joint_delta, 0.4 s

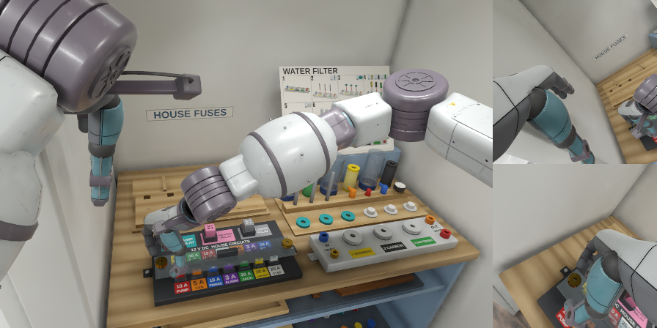R joints 121 6 -109 97 58 -58 91, 668 269 63, -11 12 -99, 96 28 -7, 46, tips 19 11 143, 22 99 146, 9 54 93. L joints 78 72 -14 134 68 -95 38, 575 359 410, 25 9 -96, -97 9 -24, 119, tips 22 14 152, 30 -130 154, 6 -130 154. Torso joints 454. Base. Camera 132 362 650, 75 -41 -52, -44 -90 7

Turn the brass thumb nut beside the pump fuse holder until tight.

R501475537403733474295495t503505502i500500501m500500500 L496501499500499502500500 T501 B500500500
